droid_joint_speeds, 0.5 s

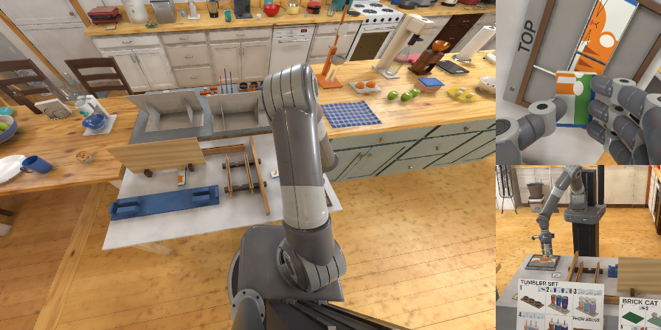R joints -22 43 -46 134 59 37 59, 413 -132 92, 1 -1 -100, -85 -53 0, 24, tips 0 -25 176, 30 22 178, 0 22 178, -30 22 178. Torso joints 782. Base. Camera 12 159 899, 56 2 -83, 3 -100 0

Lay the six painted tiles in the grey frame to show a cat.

[0.06, 0.07, 0.09, 0.25, 0.56, -0.09, 0.10, 0.94, 0.000, 0.000, 0.000, 0.000, 0.000, 0.000, 0.000, 0.000, 0.000, 0.000, 0.000, 0.000, 0.000, 0.000, 0.000, 0.000]
